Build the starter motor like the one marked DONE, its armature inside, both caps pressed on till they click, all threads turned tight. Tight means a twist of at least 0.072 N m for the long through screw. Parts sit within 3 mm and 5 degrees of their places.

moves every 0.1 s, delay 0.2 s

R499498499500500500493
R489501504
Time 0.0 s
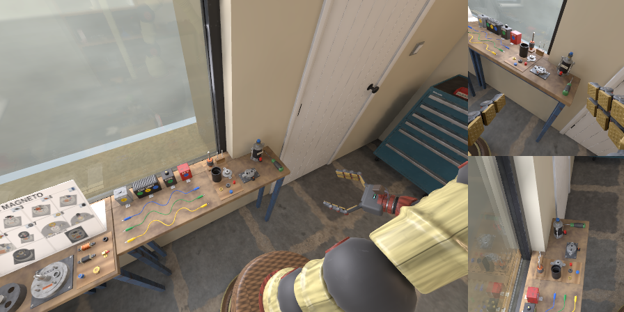C550 R596667349435546560553470580132e586551279

R474505512499500500485
R459509520498501500500
R451512525498501500476
R448513526497501501500
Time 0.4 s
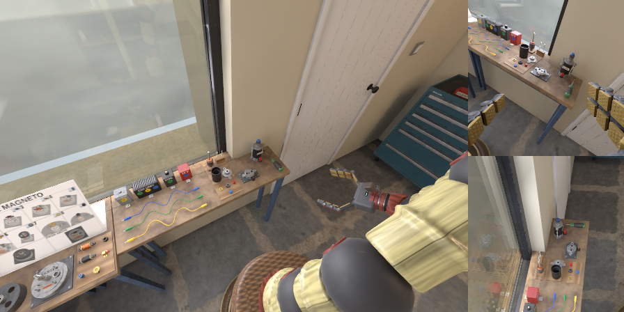C550 R587670354435547560553472580132e582550283

R448513526497502501473
R448513526497502501500
R447513526497502501480
R447513527496502501500
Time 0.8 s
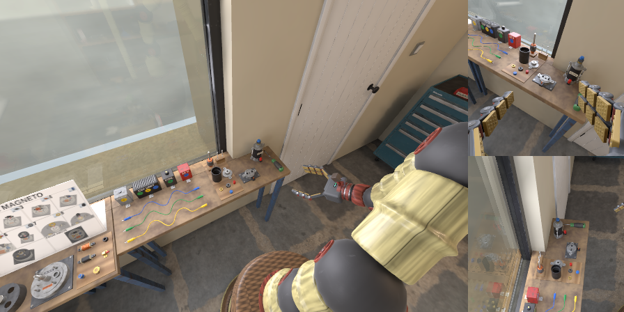C550 R566676366436549559555476580102e574551290

R448513527496502501488
R447513527496502501500
R447514526496502502486
R448514527496502502500
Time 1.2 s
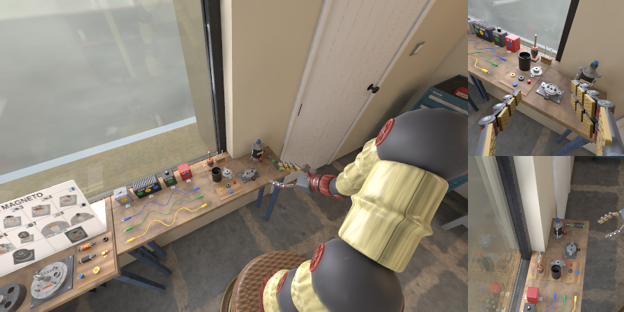C550 R543683378436552557557483580082e565553299

R448515527496502501486
R448514527496502501500
R448514527496502502492
R448515527496502502500
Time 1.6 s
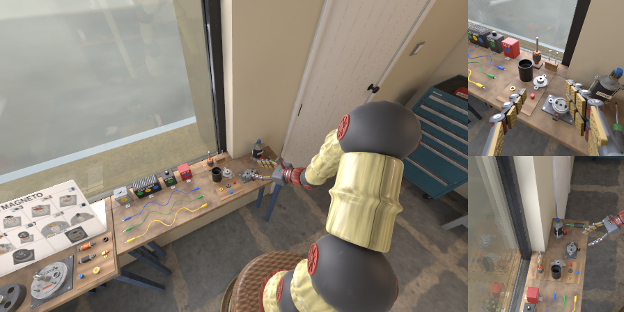C550 R522689390436554554559489580065e554557310

R448516527497502501500
R449516527497502501500
R449517527497502501500
R450518527497502501500
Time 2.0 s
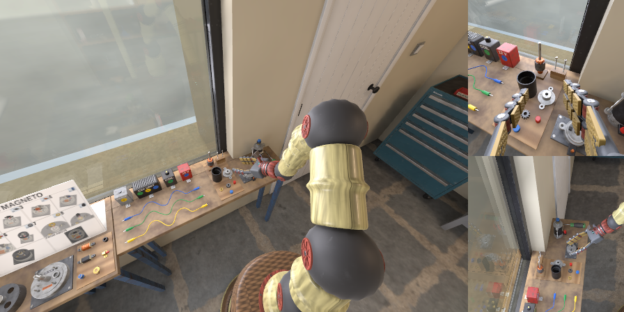C550 R500697402436556553561495579062e542563320

R452519527498501501500
R460518523499501501500
R471516517499501501500
R484510510
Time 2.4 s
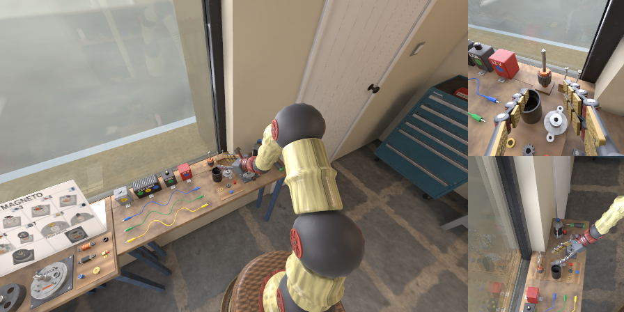C550 R480706413436558551562499578062e531572329

R495503504
hold
hold
hold
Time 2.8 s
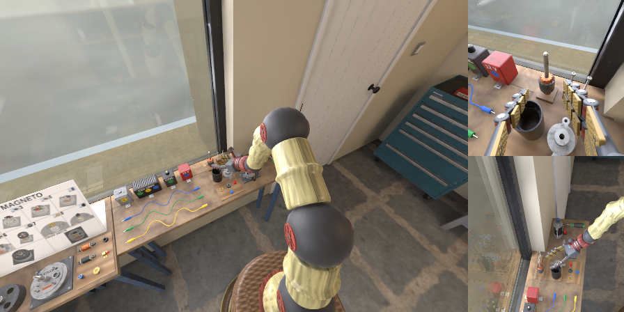C550 R476709415436558551563500578062e528576331

hold
hold
R501497499
hold
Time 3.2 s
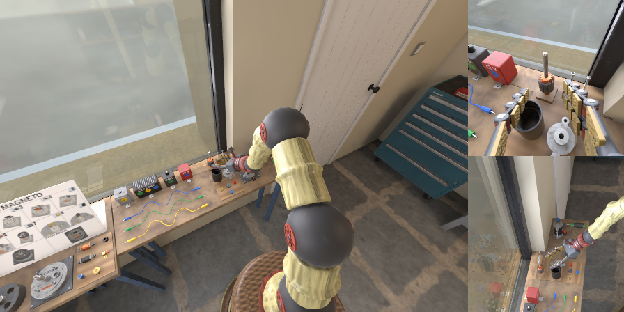C550 R476709416436558551563500578062e528576332

hold
hold
R500500500
R494506506
R487512511500500500497
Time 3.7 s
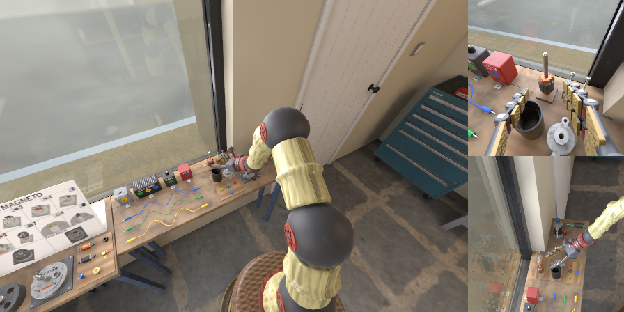C550 R476709416436558551563500578062e528576332

R483516514
R483516514500501500492
R485513513
R486511511501500501490
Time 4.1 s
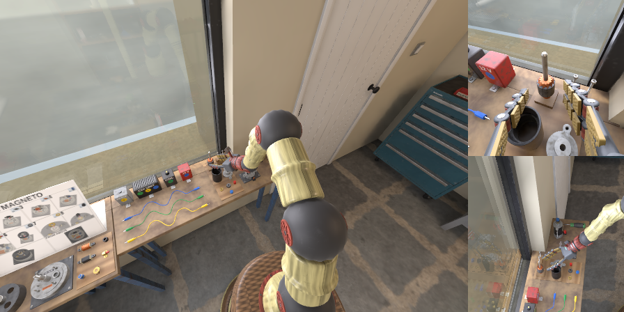C550 R470715420436558551562500578062e523583337

R488509509
R491508507
R495503504
hold
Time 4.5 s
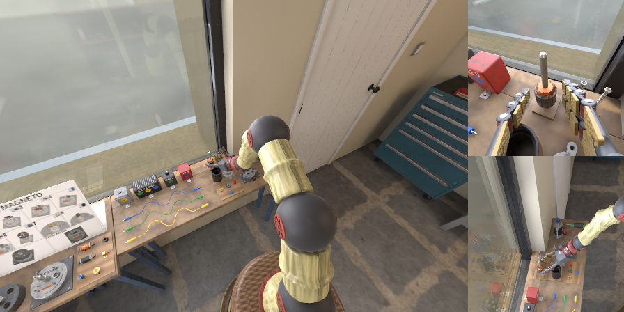C550 R464720425436557551563500578053e520589340

hold
R501498499500500500474
R501498499
hold
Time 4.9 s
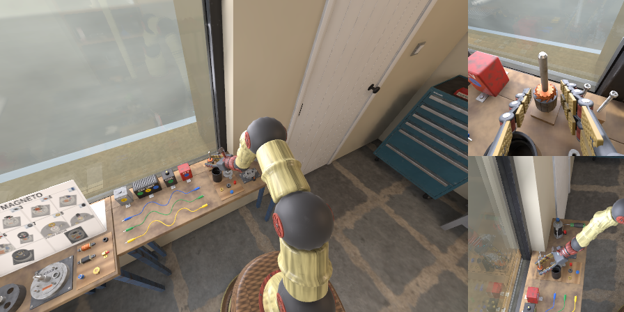C550 R463721426436557552563500578052e520590340

hold
hold
hold
hold
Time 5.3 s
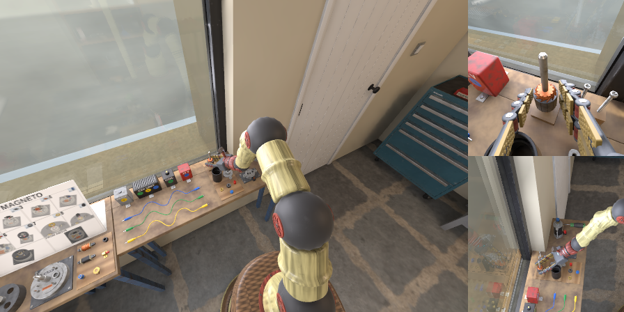C550 R463721426436557551563500578039e520589340

hold
hold
hold
hold
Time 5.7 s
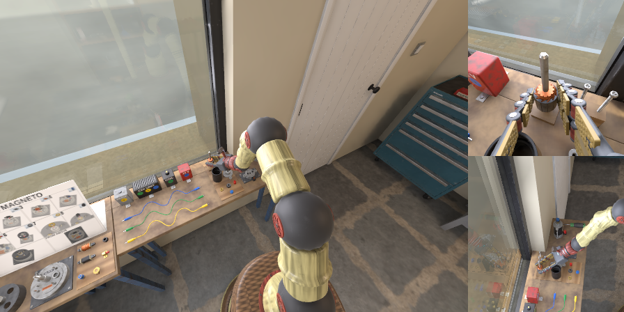C550 R463721426436557551563500578039e520589340

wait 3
R502483498
R502469498
R506460498500501500500
R513461496500502500500
R528467493501504500500
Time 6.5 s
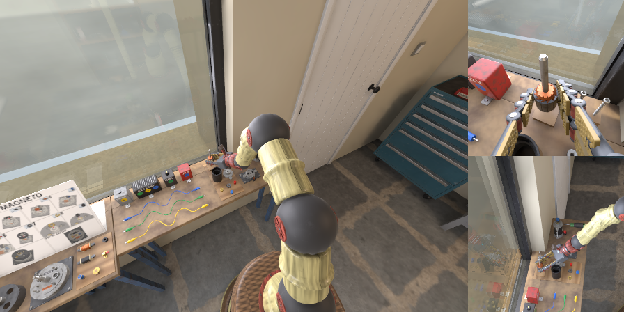C550 R464712425437558552563500577039e521582335

R543475490500505501500
R552484487500507501500
R554488487500508500500
R553494486500508500500
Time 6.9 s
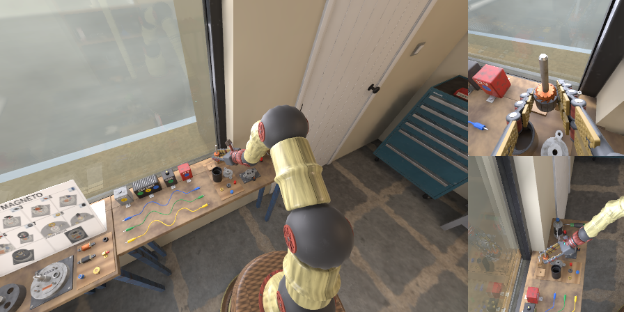C550 R480702421441557556569500573039e529572328

R553497487500508500500
R554501487500509500500
R554503486500509500500
R553508486501508500500
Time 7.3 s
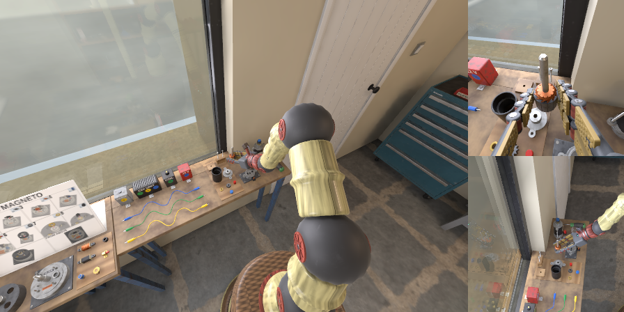C550 R502701416448558563577500564039e539568323

R549514487501507500500
R537519490500505500500
R524520494500504500500
R511513497
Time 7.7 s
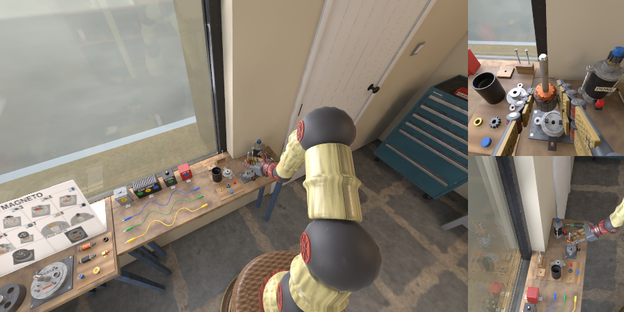C550 R521707411454557568583500556039e548571324

hold
hold
hold
hold
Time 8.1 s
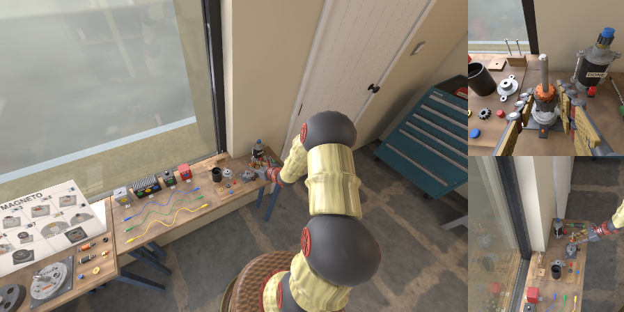C550 R524711410456557569584500554039e550573325

hold
hold
R499498499
hold
hold
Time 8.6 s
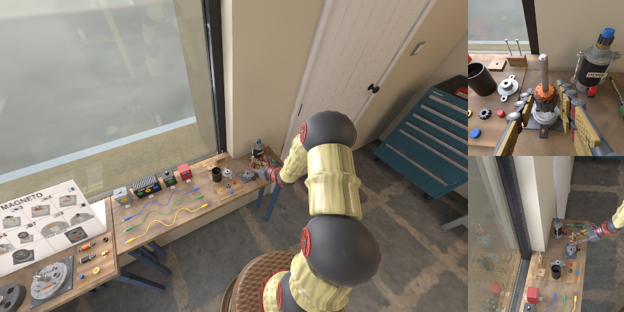C550 R524711410456557569584500554039e549573325

hold
R498499499
R496502500
R496505500
R499506499
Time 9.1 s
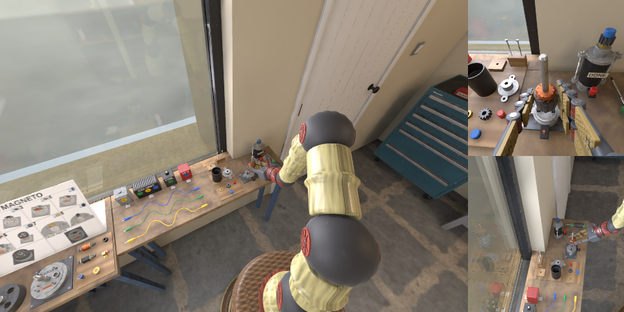C550 R523712411456557569584500554039e549574326

R500506498
R501505498
hold
hold
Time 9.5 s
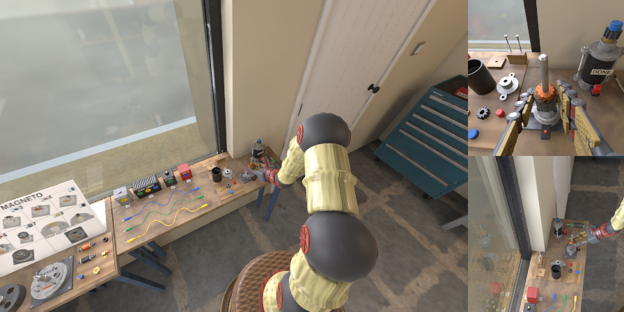C550 R522715411455557569584500554039e549577327

hold
hold
R498499500
R497499500500500500514
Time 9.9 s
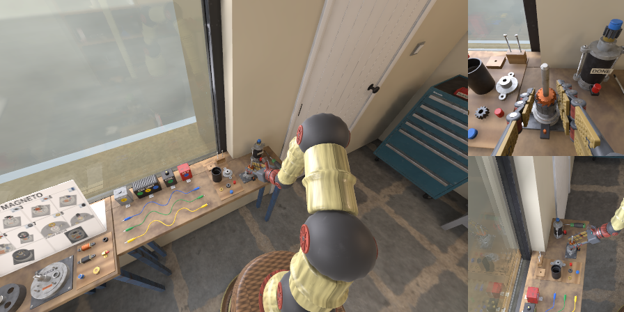C550 R523715411456557569584500554038e549577328

hold
hold
hold
hold
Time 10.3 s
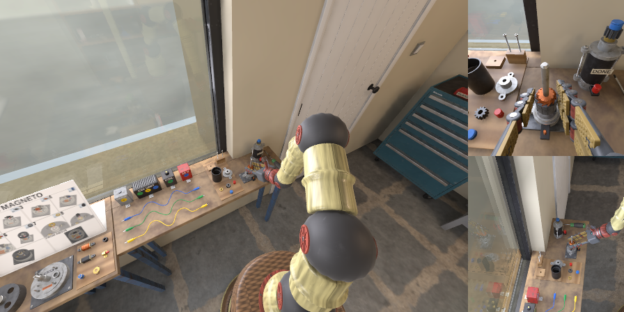C550 R522715411456558569584499554041e548577328

hold
hold
hold
hold
